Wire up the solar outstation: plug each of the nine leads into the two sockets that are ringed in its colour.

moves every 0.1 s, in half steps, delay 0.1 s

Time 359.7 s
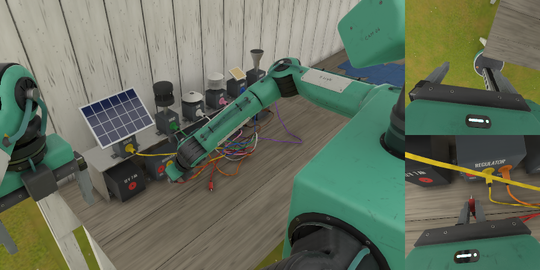C535 R463692459462584539573501569013e561606472 L438594329500600499569501572110e440579245

R489508515
R496500509
R499498504
hold
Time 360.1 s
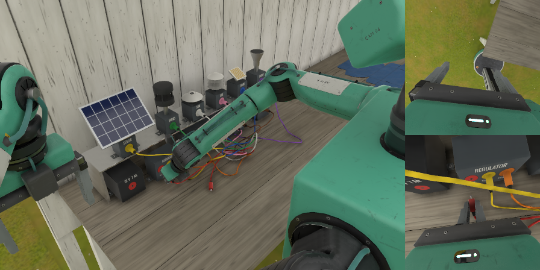C535 R461693461463584540574500568013e559607471 L439594329500600499569501572110e440579245

hold
hold
R494492518500502502500
R486488535
R484488535e488494495
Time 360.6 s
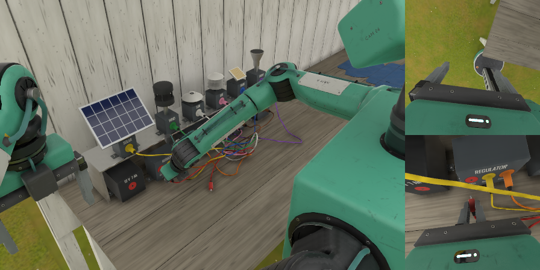C535 R460692464463584540574500567013e559607471 L438594329500600499569501572110e440579245

R486494524
R488496518
R491500513502500501500
R489500513505500503500
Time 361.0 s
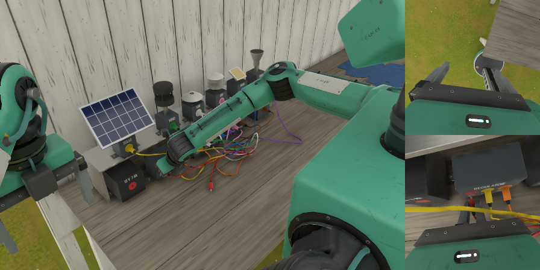C535 R456691469463584540574501567013e558606470 L438594329500600499569501572110e440579245

R487498514505500505500
R487498516495500497500
R487498516489500490500
R486500518500500500500
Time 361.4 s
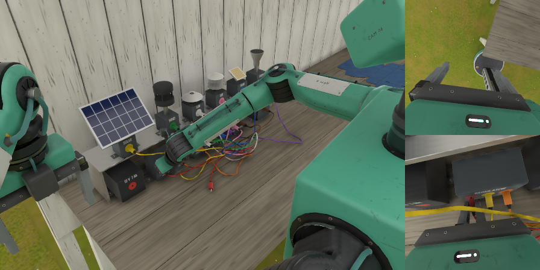C535 R455692470465585539574500567013e556607469 L439594328500600499569501572110e440578245

R489502515512500514500e498502499
R489500515506500509500
R491500513498500499500
R496498507500500500500
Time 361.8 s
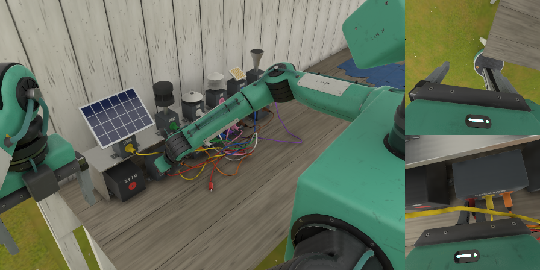C535 R455692471464584540574500567013e556606469 L439594328500600499569501572110e440579246

R502498500506500509500
R503498497
hold
R501496498502500501500
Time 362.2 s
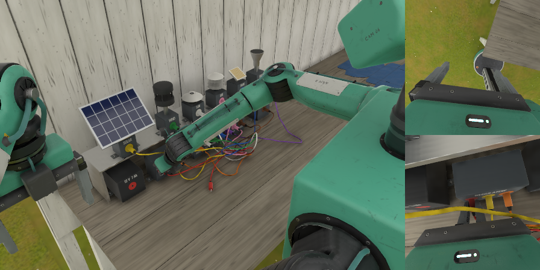C535 R455692471462582542574500567013e557606470 L438594329500600499569501572110e440579246

hold
hold
R502498500500500502511
hold
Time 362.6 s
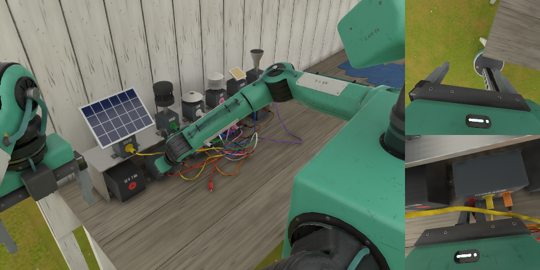C535 R455692471462582543574500567014e557606470 L438594329500600499569501572110e440579245

R504498499
hold
R506494499500498500500
R517476487500496500500
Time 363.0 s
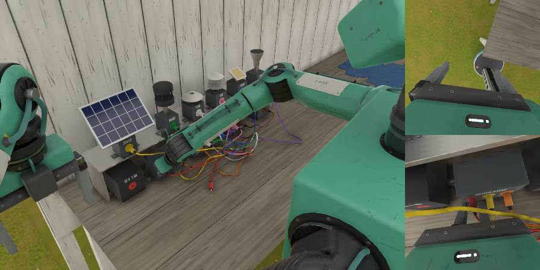C535 R455691470461582543574500567024e557606470 L438594329500600499569501572110e440579245

R532456473500490500500e521464517
R546442463498472499500
R552438460497454497483
R555438463497440497500
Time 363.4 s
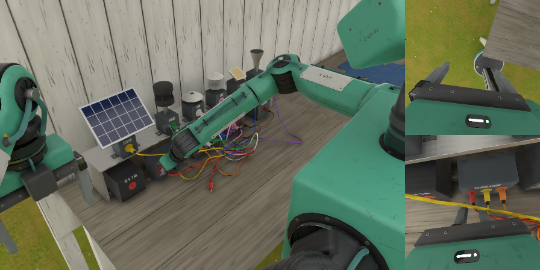C535 R462682464456582536564500577024e567597476 L438594329500600499569501572110e440579245

R557442465497434497500e576444532
R558446467497432497500e572438525
R560450468497430497500e571442519
R565458473500428498500e574452516
